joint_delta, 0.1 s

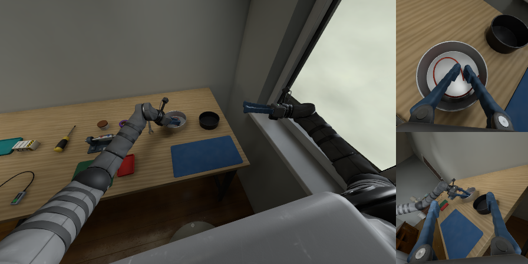R joints 3 56 4 87 -62 75 -78, 542 -387 209, 52 85 -7, 75 -50 -43, 124. L joints 49 7 -44 63 -145 70 -46, 708 -47 32, 36 -57 -74, -84 -54 0, 9. Camera 95 -20 624, 63 -17 -76, -26 -97 0

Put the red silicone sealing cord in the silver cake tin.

L500500500500500500500509
